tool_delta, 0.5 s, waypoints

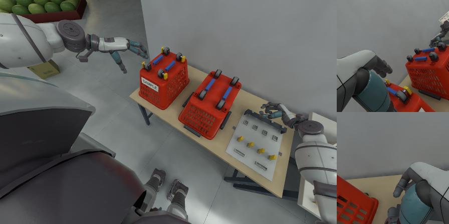R 633 670 390, -63 64 43, 59 4 81, 14, tips 24 33 133, 26 81 135, 8 54 92. L -179 392 517, 40 91 14, -85 42 -32, 119, tips 21 14 152, 30 -130 154, 6 -130 154. Base. Camera 809, 0 87 49, 100 0 0

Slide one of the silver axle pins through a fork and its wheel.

R436541533497501498501t500501500i500502500m500500501 L500500500500500500500i500500500m500500500
